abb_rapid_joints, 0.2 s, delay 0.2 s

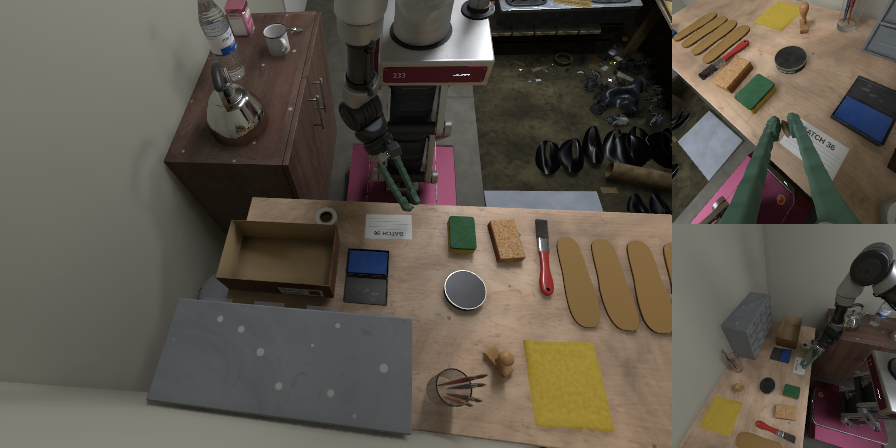R joints 18 53 -4 129 114 46 -3, 499 -11 105, 45 49 -75, 74 -67 1, 11. Torso joints 294. Camera 967 -72 860, -46 -14 -88, -11 99 -10
MoveAbsJ [18.3,52.6,-4.1,129.5,113.6,46.1,-3.0], vmax, fine, tool0;
g_MoveTo 10.5;
Set_torso [294.0];

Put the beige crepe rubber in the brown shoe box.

MoveAbsJ [21.5,50.2,-5.0,123.9,111.4,42.1,8.3], vmax, fine, tool0;
g_MoveTo 0.0;
